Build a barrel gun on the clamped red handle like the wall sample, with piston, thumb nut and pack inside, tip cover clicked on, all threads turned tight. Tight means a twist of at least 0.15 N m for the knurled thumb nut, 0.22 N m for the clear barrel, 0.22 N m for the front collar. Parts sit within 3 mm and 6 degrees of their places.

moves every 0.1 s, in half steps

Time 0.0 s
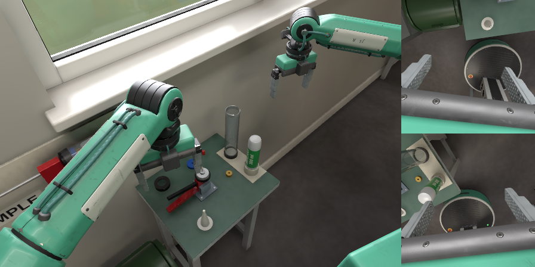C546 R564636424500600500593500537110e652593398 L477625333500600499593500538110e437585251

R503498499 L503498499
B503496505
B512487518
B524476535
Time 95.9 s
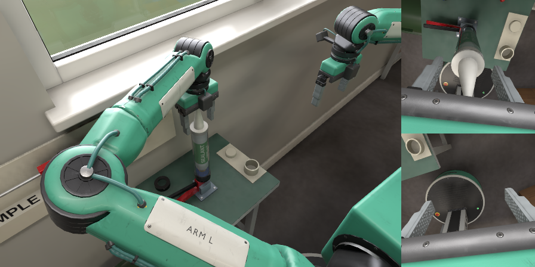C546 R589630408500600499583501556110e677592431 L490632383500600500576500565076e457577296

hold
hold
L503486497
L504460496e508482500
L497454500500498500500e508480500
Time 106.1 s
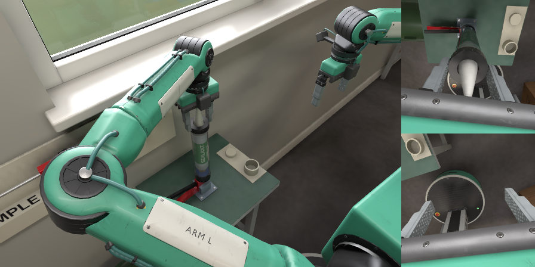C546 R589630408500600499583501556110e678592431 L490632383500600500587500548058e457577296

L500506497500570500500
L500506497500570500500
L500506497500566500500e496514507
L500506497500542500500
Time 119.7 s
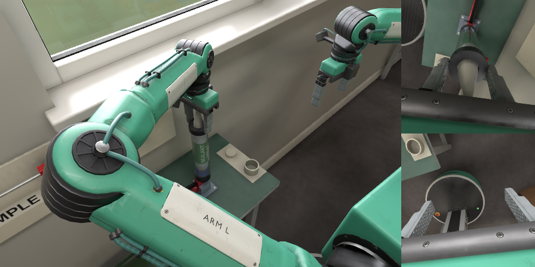C546 R589630408500600499583501556110e677592431 L490633383500600500427500568058e463565295

L501500499500550500500e493512504
L501500499501594501490
L501500499501614501500e483530506
L501500499500618500500
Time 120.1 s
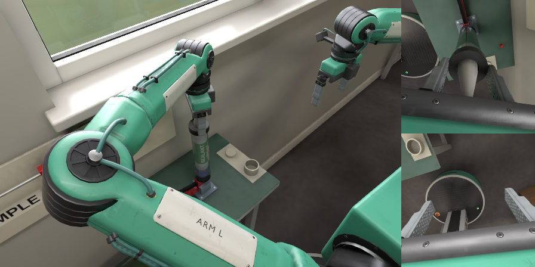C546 R589630408500600499583501556110e677592431 L490633383500600499485500599058e461569296

L501500499500618500500e485532505
L501500499503618500500
L501498499501618501500e487528504
L501498499500618500500
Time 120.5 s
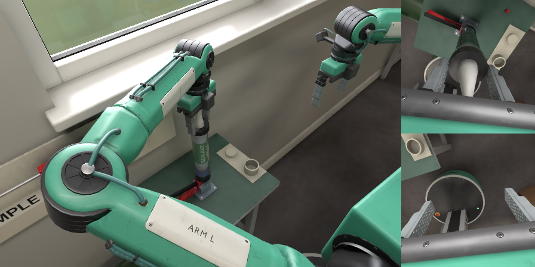C546 R589630408500600499583501556110e678592431 L490633383499600500566500575058e458575296

L501498499500618500500e489528506
L501498499500618500500
L501498499501618501500e492522506
L501498499501618501500
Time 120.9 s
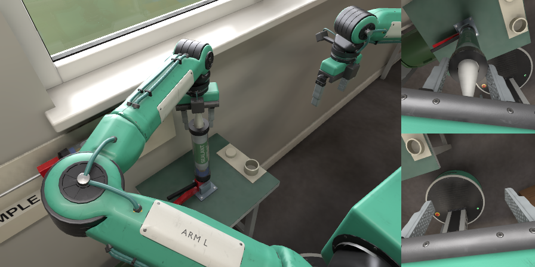C546 R589630408500600499583501556110e678592431 L490633383500600500600500499058e455581297

L501498499501618501500e492524506
L501500499501618501500
L501500499501618501500e496520510
L501500499501620501500
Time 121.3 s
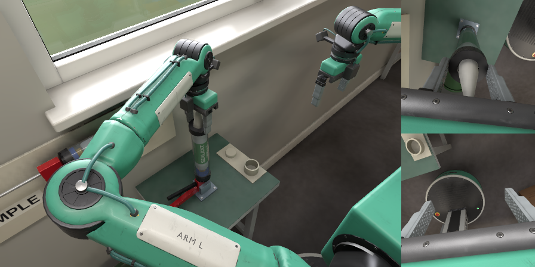C546 R589630408500600499583501556110e678592431 L490633383500600500564499423058e454586298

L503500497501620501500e496520507
L503500497501618501500
L503500497501618501500e496520507
L503500497501618501500
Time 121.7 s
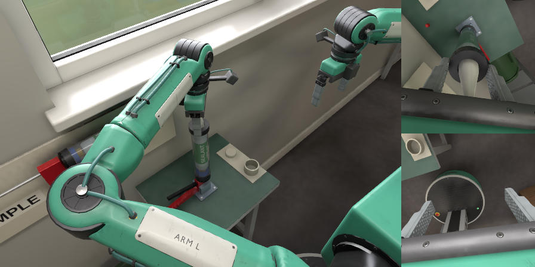C546 R589630408500600499583501556110e678592431 L490633383500600499482499402058e453590300

L503500497503618500500e496520507
L503500497501618499500
L503500497500618500500e497518506
L503500497500618500500
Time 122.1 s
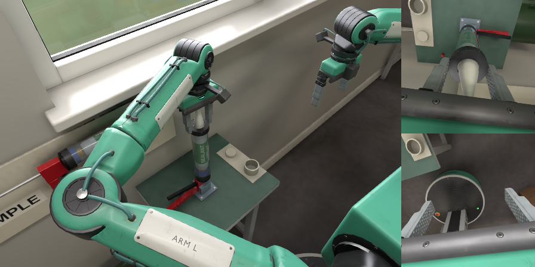C546 R589630408500600499583501556110e678592431 L490633383500600500413499450058e452593301

L503500497500618500500e497518506
L503500497500610500500
L503500497500572500500
hold
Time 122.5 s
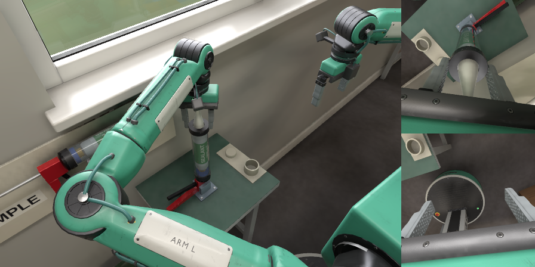C546 R589630408500600499583501556110e678592431 L490633383500600499401500512058e451597302

hold
hold
L501500496501500499514
hold
hold
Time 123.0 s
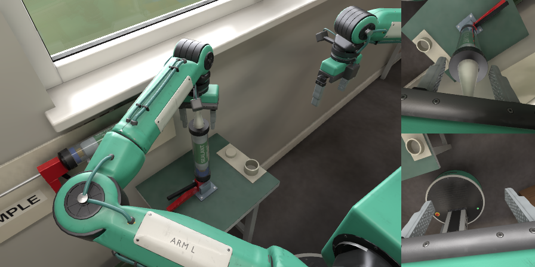C546 R589630408500600499583501556110e678592431 L491633383500600500401500512072e451597301

hold
L500500500500474500500
L500500500500428500500e503488500
L501500499500394500500
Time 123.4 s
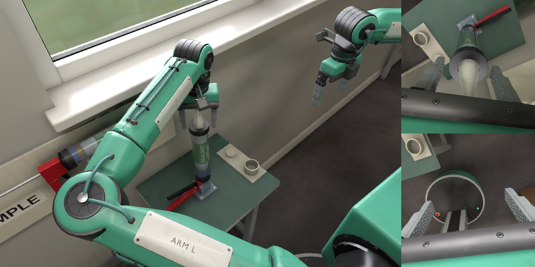C546 R589630408500600499583501556110e678592431 L491633383500600500401500489072e452596301

L500500497499382499500e504482499
L500500497499382499500
L500500497500382500500e504484499
L501500499500382500500
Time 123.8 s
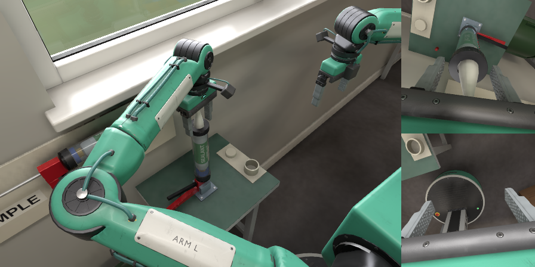C546 R589630408500600499583501556110e678592431 L491633383500600500444500417072e452592300

L501500499500382500500e504484499
L501500499500382500500
L500500497500382500500e506480497
L500500497500382497500
